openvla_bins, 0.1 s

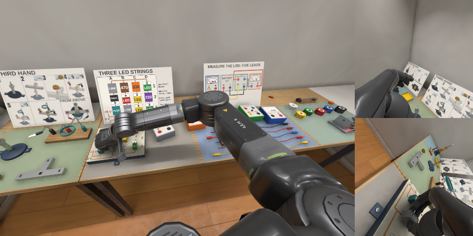R -302 133 592, -12 43 89, -98 10 -18, 11, tips 13 34 123, 22 60 125, 5 60 125, -10 43 56, -22 42 51. L -512 -12 166, -14 -11 98, 92 35 17, 96, tips 15 12 123, 21 -106 124, 4 -106 125, -13 -107 122, -28 -104 102. Base. Head -25 40. Camera 560, 3 -73 -68

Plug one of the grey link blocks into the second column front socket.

128 130 130 128 128 128 1 128 128 128 128 128 128 128 128 128 128 128 128 128 128 128 128 128 128 128 128 128 255 128 128 128 128 128 128 128 128 128 128 128 128 128 128 128 128 128 128 128 128
